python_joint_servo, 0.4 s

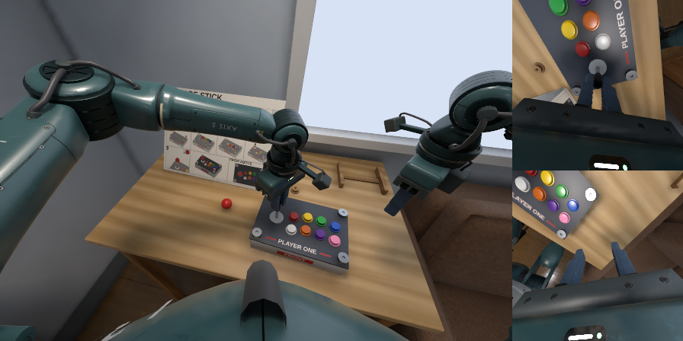R joints 114 70 -106 126 -80 90 16, 355 -279 201, 1 0 -100, 64 -77 0, 45. L joints 99 6 -105 92 -81 75 -54, 406 -46 121, 0 0 -100, -67 75 0, 14. Torso joints 362. Base. Camera 112 2 514, 72 2 -69, 3 -100 0
right.servo_j([1.989, 1.220, -1.852, 2.202, -1.396, 1.578, 0.271])
right.gripper.move(0.045)
left.servo_j([1.730, 0.104, -1.836, 1.614, -1.415, 1.316, -0.945])
left.gripper.move(0.014)
torso.move(0.362)
base.move(0.000, 0.000, 0.000)

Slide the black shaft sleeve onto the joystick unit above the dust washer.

left.servo_j([1.722, 0.106, -1.842, 1.612, -1.422, 1.310, -0.949])
left.gripper.move(0.010)
